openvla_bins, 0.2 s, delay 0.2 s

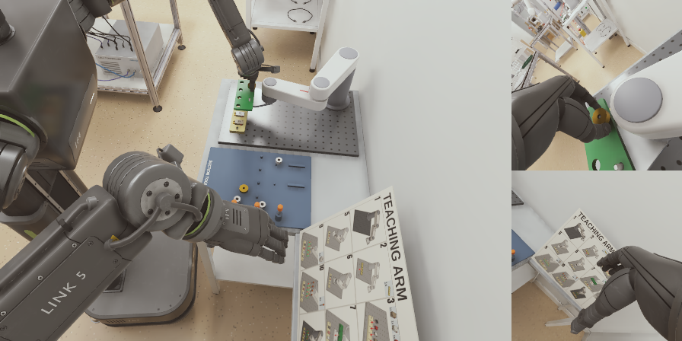R -16 105 477, -2 57 82, 100 -3 4, 81, tips 13 -10 103, 18 89 104, 3 90 105, -11 90 102, -24 88 86. L -12 -275 1030, -3 57 82, -1 82 -57, 12, tips 13 -22 104, 13 -57 105, 5 -37 62, -8 -34 55, -18 -33 49. Base. Camera 807, 2 -57 -82

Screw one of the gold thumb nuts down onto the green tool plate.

128 128 128 128 128 128 255 128 128 128 128 128 128 128 128 128 128 128 128 128 128 128 128 128 128 125 180 203 0 128 128 128 128 128 128 128 128 127 128 128 127 128 128 127 128 128 128
